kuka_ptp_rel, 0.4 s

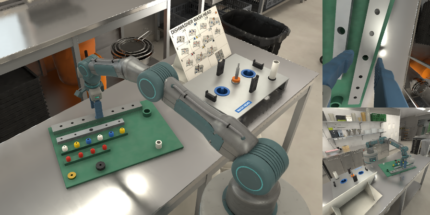R joints -24 69 42 -5 59 116, 775 304 68, 19 0 -98, 98 1 19, 56. Torso joints 278. Base. Camera -410 522 1041, 69 -32 -64, -42 -91 1

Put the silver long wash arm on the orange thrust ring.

PTP_REL {A1 0.14, A2 -0.52, A3 1.06, A4 0.00, A5 -0.55, A6 -0.09}
